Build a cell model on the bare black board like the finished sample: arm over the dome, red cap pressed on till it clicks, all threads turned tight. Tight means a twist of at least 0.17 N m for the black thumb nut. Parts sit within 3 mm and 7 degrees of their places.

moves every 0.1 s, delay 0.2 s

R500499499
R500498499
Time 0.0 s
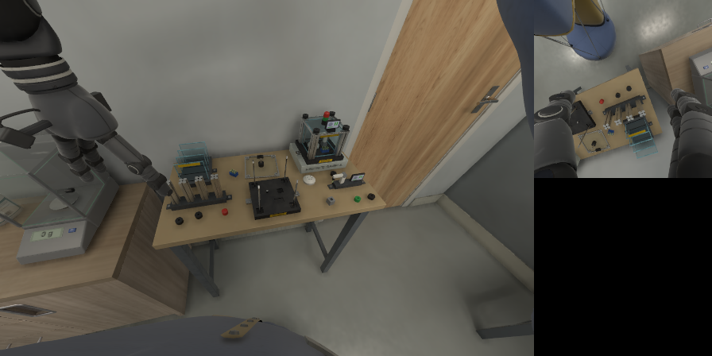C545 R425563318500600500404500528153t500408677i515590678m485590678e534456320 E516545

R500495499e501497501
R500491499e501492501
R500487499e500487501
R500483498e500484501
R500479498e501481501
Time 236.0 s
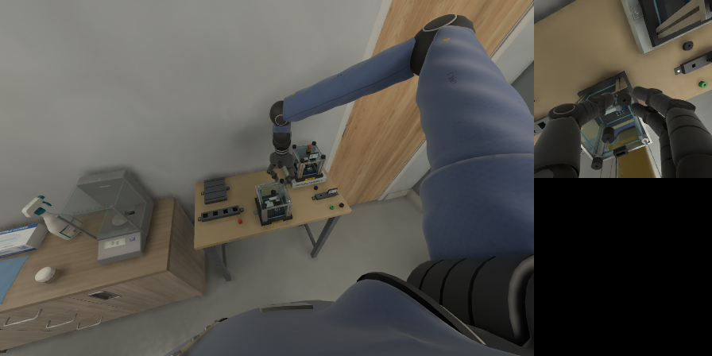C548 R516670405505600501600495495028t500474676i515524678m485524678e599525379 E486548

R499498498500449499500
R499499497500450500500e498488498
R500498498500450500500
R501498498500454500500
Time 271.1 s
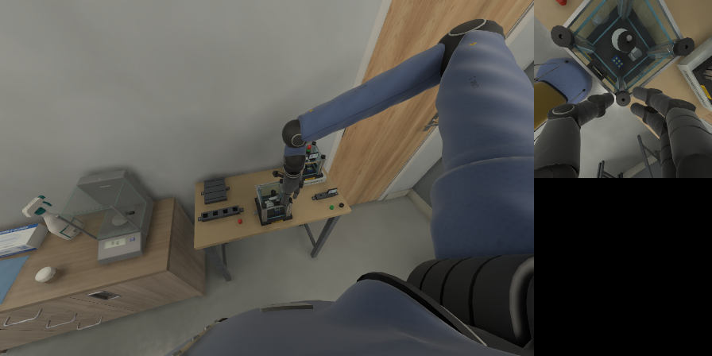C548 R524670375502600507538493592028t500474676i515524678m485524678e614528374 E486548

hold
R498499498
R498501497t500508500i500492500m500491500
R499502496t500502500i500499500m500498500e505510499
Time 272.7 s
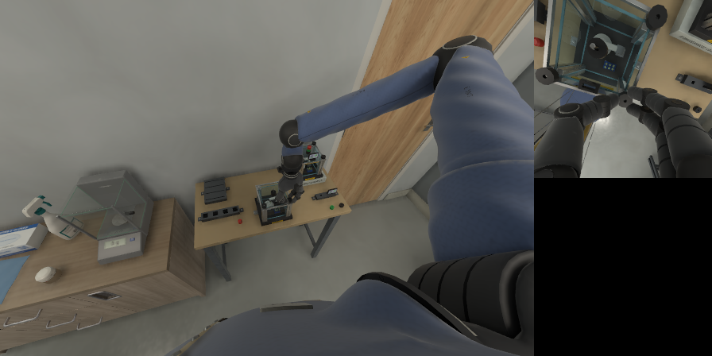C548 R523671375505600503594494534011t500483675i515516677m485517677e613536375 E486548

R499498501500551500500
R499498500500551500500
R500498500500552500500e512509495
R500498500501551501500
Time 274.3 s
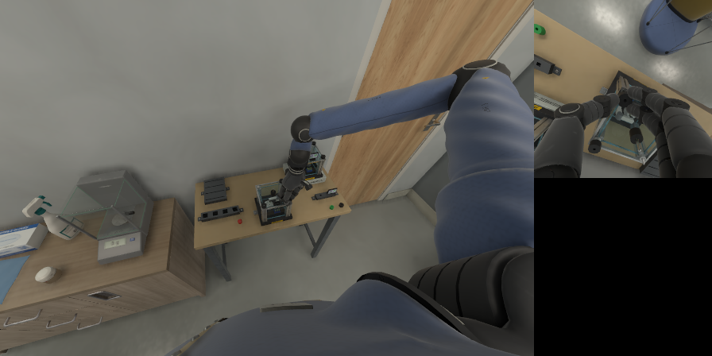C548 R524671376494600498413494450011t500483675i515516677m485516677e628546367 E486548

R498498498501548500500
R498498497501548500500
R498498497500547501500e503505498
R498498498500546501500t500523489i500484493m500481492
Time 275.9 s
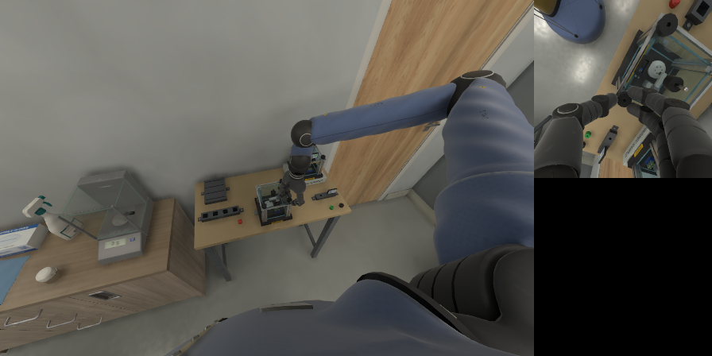C548 R524671375495600505428493569017t500479676i515518677m485518678e629549367 E486548

R499498500500454500500t500496500i500505500
R499500500500454500500t500496500
R499499500500453500500t500499500e501497499
R499498500501452499500i500501501
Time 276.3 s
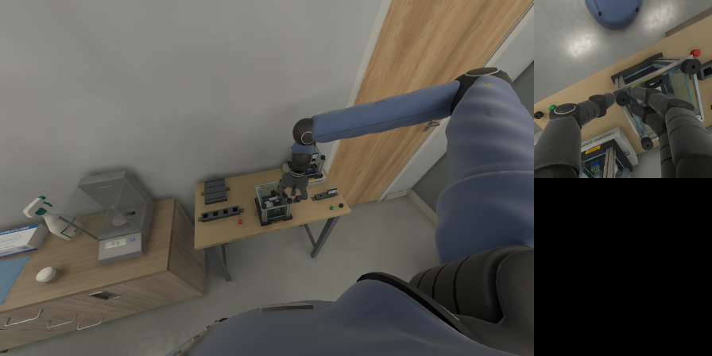C548 R524671375493600501401493509027t500474676i515523677m485524678e630549366 E486548

R499498500501452499500e497495502
R498498500500452500500
R498499499499451500500e493493504
R499499499500450499500
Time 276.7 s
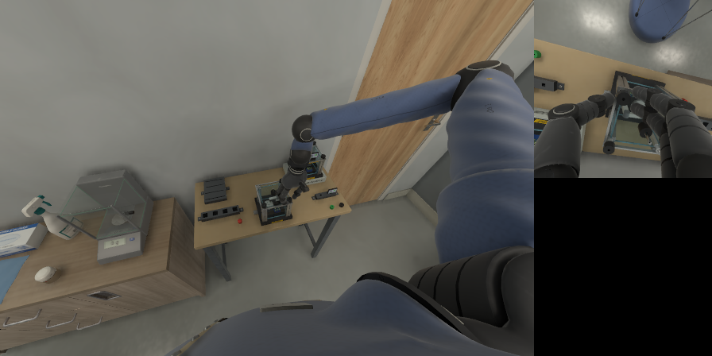C548 R524669376495600498418494443028t500474676i515524678m485524678e628545368 E486548

R498498499501451499500
R498499499500450500500e490494505
R498498499500450500500
R499498499500450499500
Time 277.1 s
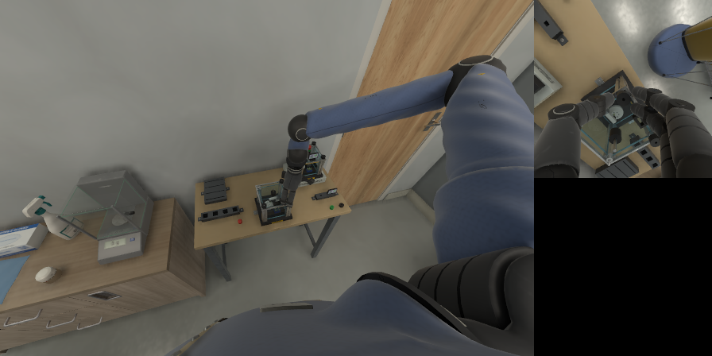C548 R524670376498600495477495403028t500474676i515524678m485524678e623542370 E486548

R498498499500449499500e489493506
R498499499500448500500e489490505
R498499498500448500500
R498498498501448500500
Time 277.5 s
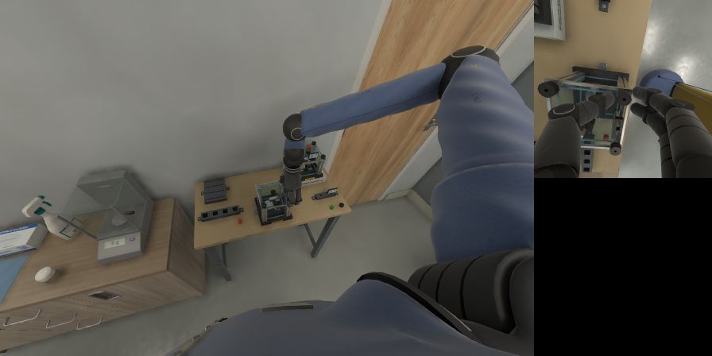C548 R523670376503600496550495413028t500474676i515524678m485524678e618538373 E486548

R499498497501447499500e491492504
R499498497500448499500
R498499497500449499500e496493502
R499500497500450500500
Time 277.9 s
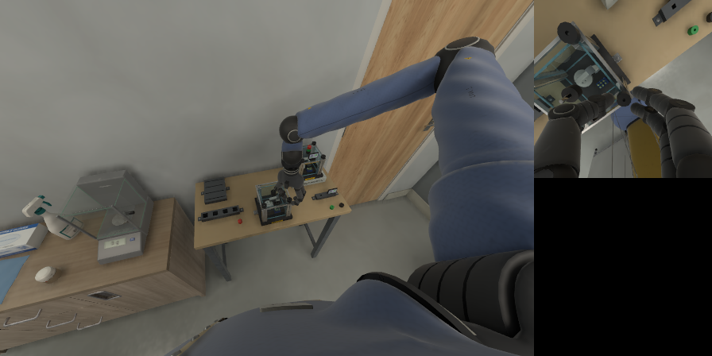C548 R523670376506600500596495472028t500474676i515524678m485524678e613535375 E486548

R500498498500450500500e502494498
R500498498500450500500
R500498498500451500500
R500499497500452499500e507496497
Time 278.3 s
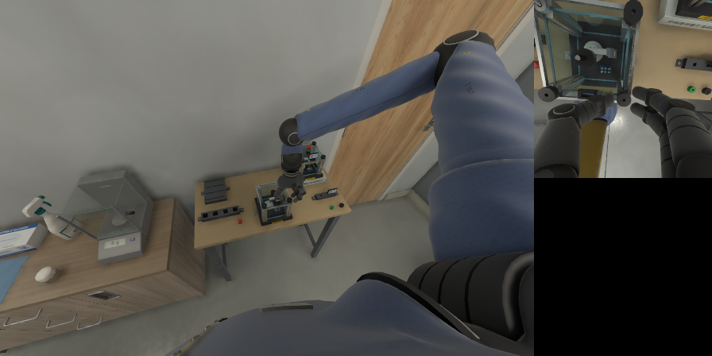C548 R523670375505600504590494544028t500474676i515524678m485524678e612532375 E486548

R500499498500453499500
R500499498500453500500e508496495
R500498498500465500500
R500498499500483500500
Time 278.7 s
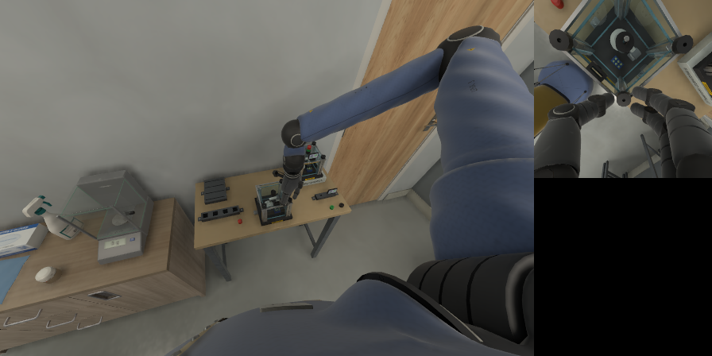C548 R523670375502600507540493591028t500474676i515524678m485524678e614530374 E486548

hold
hold
R499499498i500499500m500499500
R499500497t500508500i500494500m500491500
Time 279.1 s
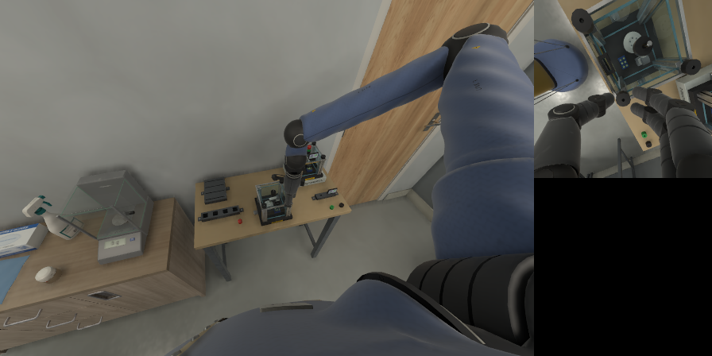C548 R524670375501600507526493596028t500474676i515524678m485524678e615529373 E486548

R499501496t500510500m500490500
Rt500504500i500494500m500495500
R500499498500502500500t500498500i500494500
R500499499t500505498i500496498m500494498
R499499499500506500500t500515494i500490495m500487495
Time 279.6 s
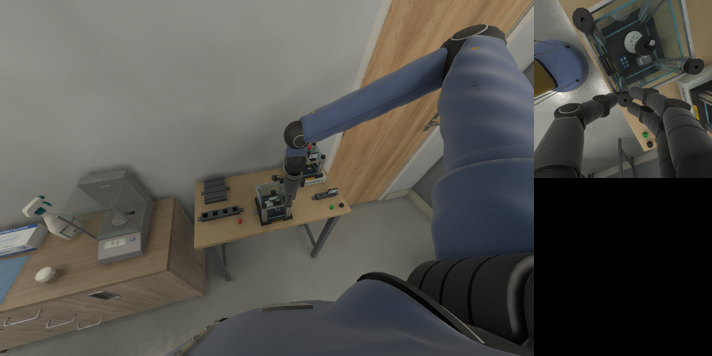C548 R523671374501600507526493596016t500480677i515519679m485518679e615530374 E486548

R498499499501521500500t500523491i500484493m500482493
R498499499501537500500t500518493i500488495m500486495
R497498500500545500500i500488495m500486494e495504503
R498498500500547500500t500519492i500486495m500484494
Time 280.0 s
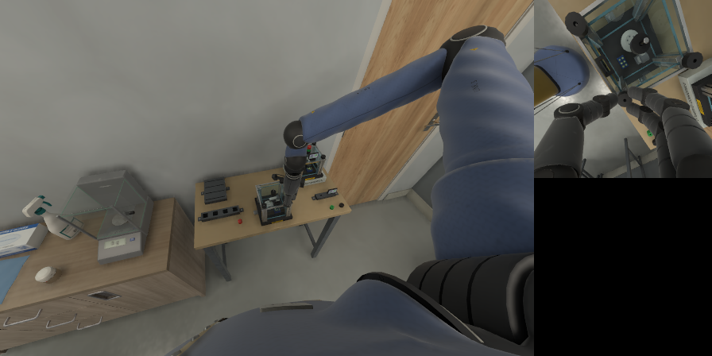C548 R523671374502600507547493588012t500482676i515517677m485517678e614531374 E486548

R498499500500548500500t500520491i500485494m500482493
R498499500501549500500t500521490i500484494m500482492e500506501
R498498500501550500500i500485494
R499498501500551500500t500520491m500482493
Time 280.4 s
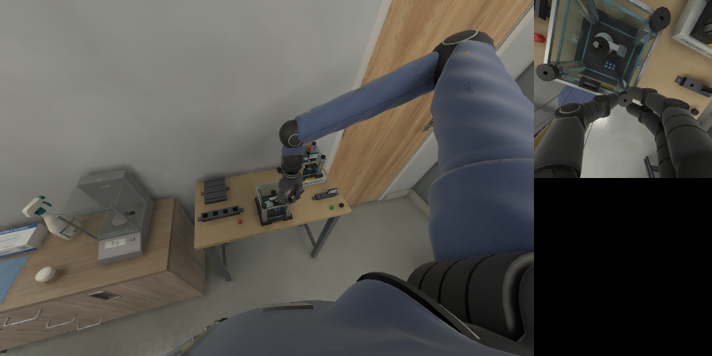C548 R523671375505600503592494538012t500482676i515516677m485517678e612533375 E486548

R499498501500552501500e507507497
R499498501501552500500
R500498500501551500500
R500499500500552500500
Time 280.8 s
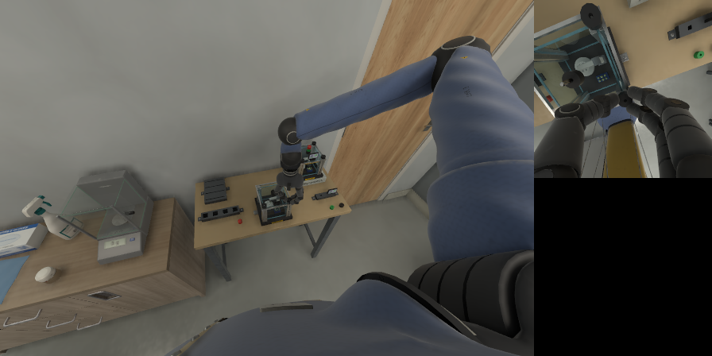C548 R523671375505600499593495465012t500483676i515516677m485517678e613536375 E486548

R500498500500552501500e514510493
R500498500500552500500
R500498500500552500500e514508493
R500498499501552500500
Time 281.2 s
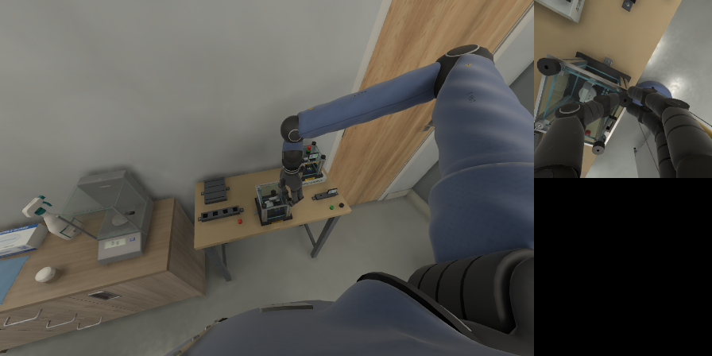C548 R523671376502600496543495410012t500483676i515516677m485517678e618540373 E486548

R500498499501552500500
R500498499500550501500e515508491
R500499498500550501500i500486495m500483493
R500498498500550500500
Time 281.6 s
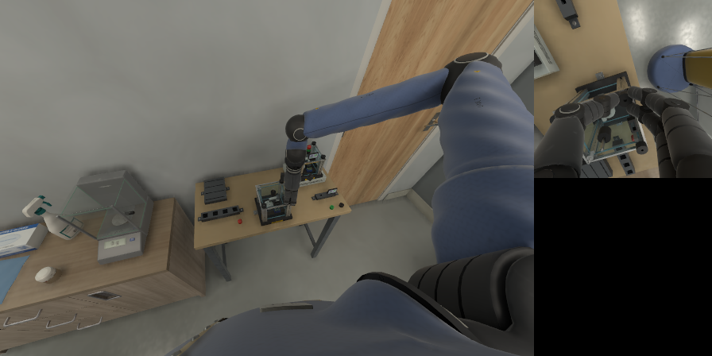C548 R524671376498600495469495405012t500482676i515516677m485516678e624543370 E486548

R500498498500550500500e514508492
R500499498501548500500
R499498498501548500500
R499498497500548500500
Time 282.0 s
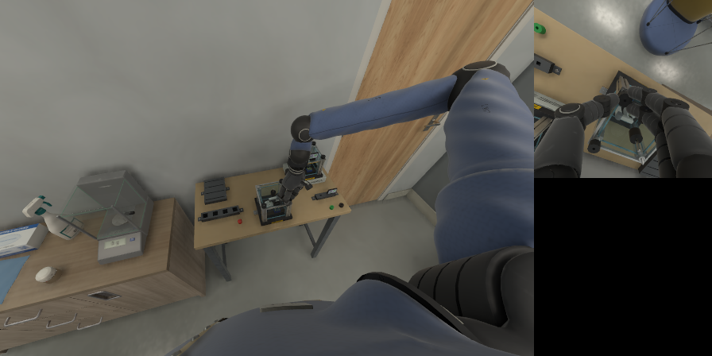C548 R524671376495600498414494449012t500483676i515517678m485516678e628546367 E486548

R499499498500547501500
R499498498500547501500e504502497
R498498497500547500500t500519492i500487495
R498498497500547500500
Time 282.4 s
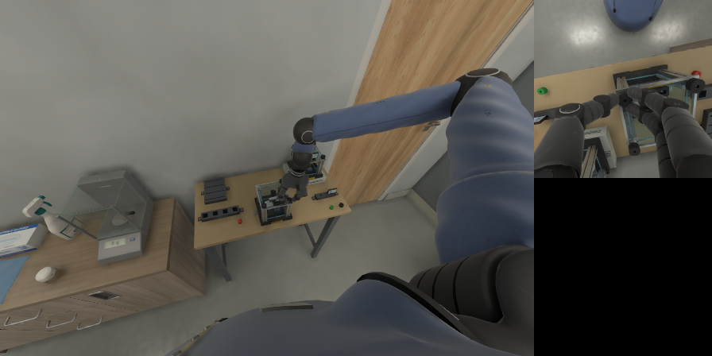C548 R525671375493600502402493516012t500482676i515516678m485516678e630549366 E486548

R498498498501546500500e498503501
R498499498501537500500i500488495m500484493
R498498499500520500500
R499498499t500518492i500489496
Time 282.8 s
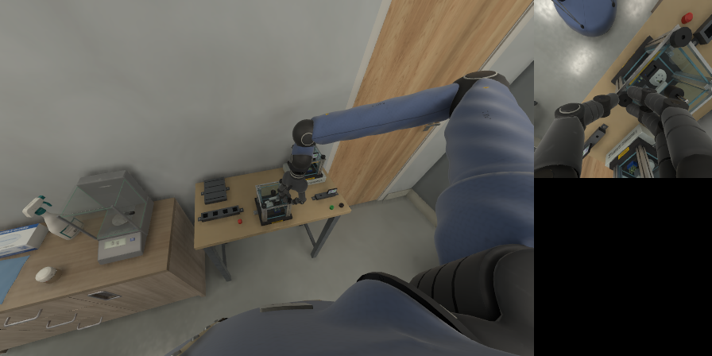C548 R524671375495600506433493574012t500482676i515516678m485516678e629550367 E486548

hold
hold
R499497499t500510496i500494498m500491497
R499496499500496500500t500501500i500499500m500499500
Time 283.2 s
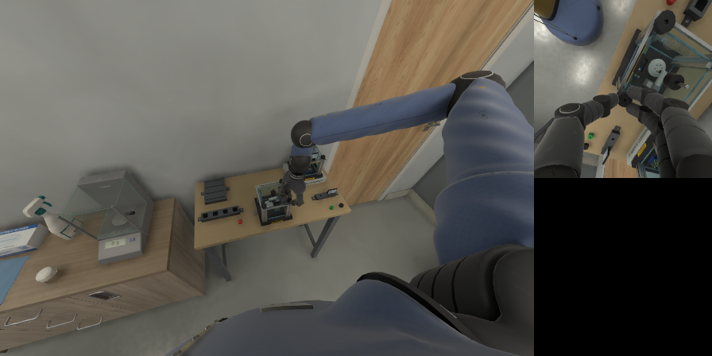C548 R524671375496600506441493581012t500482676i515516678m485516678e629550367 E486548

R499496500500481500500t500499500i500501500m500501500
R498496500501465500500t500498500i500502500m500503500e506497496
R498497500501456500500t500498499i500503499m500504499e504496497
R499498500500453499500t500496499i500506500m500507500
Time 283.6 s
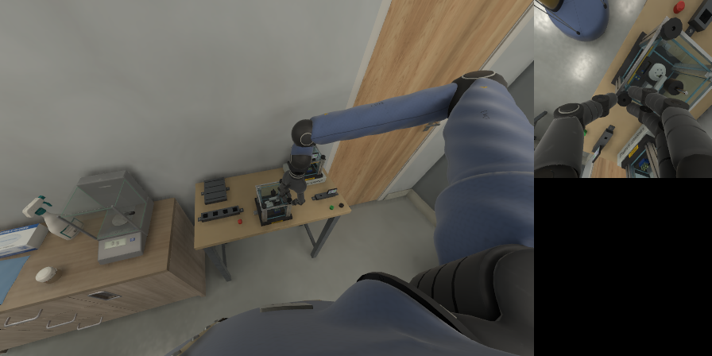C548 R524670375495600505422493562017t500478677i515518678m485518678e629549366 E486548

R500498501500453499500t500495499i500506500
R500499500500453500500e502497498
R499499499500453500500t500499500
R499498499500452500500e497495501
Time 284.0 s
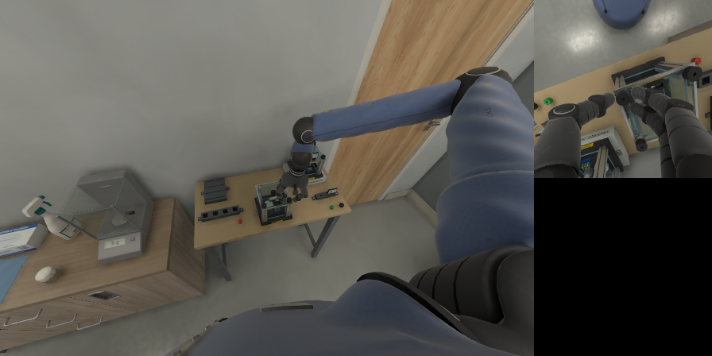C548 R524670376494600501400494498028t500473676i515524678m485524678e630548366 E486548

R499499500500452499500
R498498500500452499500e492493505
R498498499500451500500
R498499499500450500500e491492505
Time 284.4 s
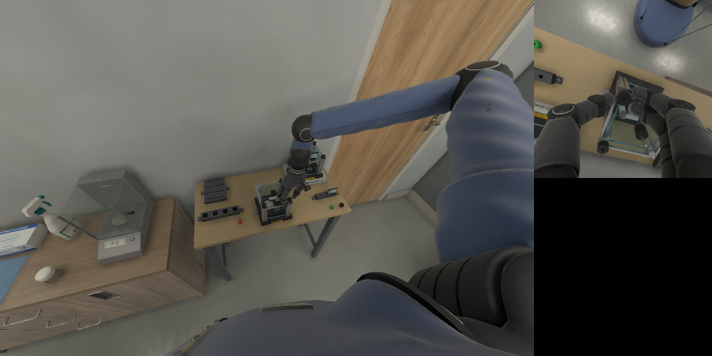C548 R524670376495600497425495434028t500474676i515524678m485525678e627545368 E486548

R499500499500450499500
R498498500500449499500
R498498499500449500500e489493505
R498498498500448500500
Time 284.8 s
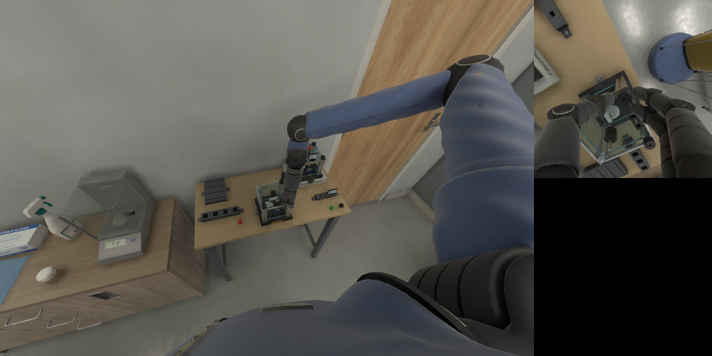C548 R524671376499600495489495401028t500474676i515524678m485525678e622543371 E486548

R498498498501448500500
R498498498501448499500e490493505
R499499498500448499500
R498499498500448499500e491491504
